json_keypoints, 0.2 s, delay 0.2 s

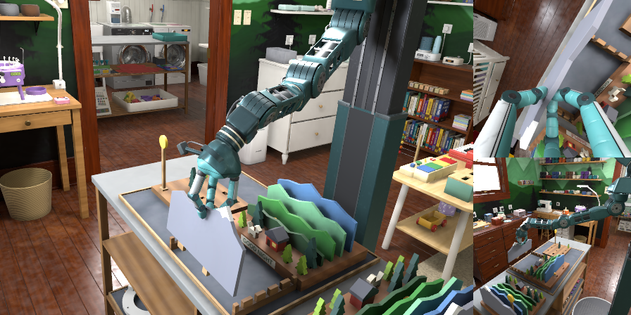R 726 233 191, 17 1 -98, -98 -1 -17, 3, tips 0 -16 152, 5 3 148, -5 3 148. Base. Camera 1149 875 645, -56 -74 -39, -81 58 6
{"arm": {"points": [705.7, 232.0, 309.7, 737.6, 233.0, 193.4, 715.3, 232.8, 189.5], "thumb": [0.0, -16.3, 151.7], "index": [5.4, 3.1, 148.1], "middle": [-5.4, 3.1, 148.0]}, "base": [0.0, 0.0, 0.000]}

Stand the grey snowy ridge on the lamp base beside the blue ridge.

{"arm": {"points": [705.3, 232.2, 352.7, 750.2, 233.4, 238.8, 702.3, 232.9, 230.3], "thumb": [0.0, 16.0, 130.2], "index": [-22.6, -12.9, 121.1], "middle": [22.4, -12.7, 121.1]}, "base": [0.1, 0.0, 0.000]}
